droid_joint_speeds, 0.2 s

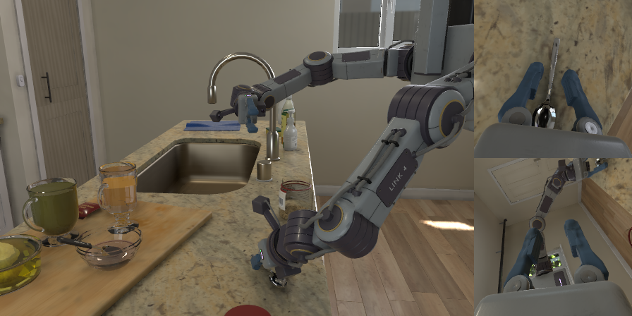R joints 89 27 61 58 -29 -62 10, 500 -38 246, -11 98 -18, 2 -18 -98, 28. L joints 83 27 2 46 -61 -27 118, 490 240 26, 27 -72 -64, -94 -35 0, 24. Torso joints 610. Base. Camera 552 923 409, -1 -97 -26, -100 2 -1

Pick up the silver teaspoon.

[0.00, 0.00, 0.00, 0.00, 0.00, 0.00, 0.00, 0.61, -0.14, 0.01, 0.13, -0.17, 0.02, -0.07, 0.01, 0.67, 0.000, 0.000, 0.000, 0.00]
